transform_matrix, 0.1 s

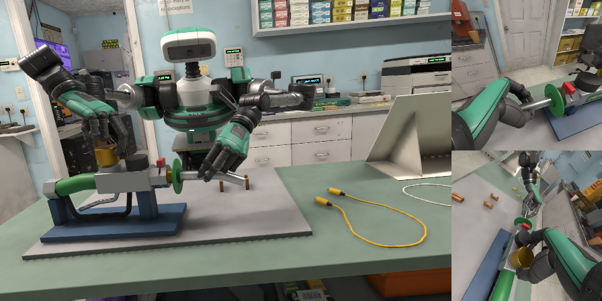R 663 -159 205, 1 -2 -100, 21 98 -2, 49, tips 15 14 125, 24 78 125, 6 78 125, -10 40 66, -21 39 59. L 676 61 132, 3 -60 -80, -100 5 -7, 14, tips 16 -31 124, 24 -60 125, 7 -61 125, -10 -42 56, -22 -42 51. Base. Camera 1233 111 329, -97 0 -26, 2 100 -9
right matrix: -0.978 0.208 0.009 0.663 0.208 0.978 -0.021 -0.159 -0.013 -0.019 -1.000 0.205; gripper: 0.049; thumb: 0.015 0.014 0.125; index: 0.024 0.078 0.125; middle: 0.006 0.078 0.125; ring: -0.010 0.040 0.066; little: -0.021 0.039 0.059
left matrix: -0.084 -0.996 0.027 0.676 -0.799 0.051 -0.599 0.061 0.596 -0.072 -0.800 0.132; gripper: 0.014; thumb: 0.016 -0.031 0.124; index: 0.024 -0.060 0.125; middle: 0.007 -0.061 0.125; ring: -0.010 -0.042 0.056; little: -0.022 -0.042 0.051
base: 0.000 0.000 0.000

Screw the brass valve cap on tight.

right matrix: -0.951 0.309 0.006 0.662 0.309 0.951 -0.022 -0.159 -0.012 -0.019 -1.000 0.204; gripper: 0.041; thumb: 0.015 0.017 0.125; index: 0.024 0.073 0.125; middle: 0.006 0.073 0.125
left matrix: -0.084 -0.996 0.027 0.676 -0.800 0.051 -0.598 0.060 0.594 -0.072 -0.801 0.132; gripper: 0.000; thumb: 0.019 -0.063 0.109; index: 0.021 -0.044 0.119; middle: 0.005 -0.045 0.117; ring: -0.011 -0.043 0.056; little: -0.021 -0.041 0.051
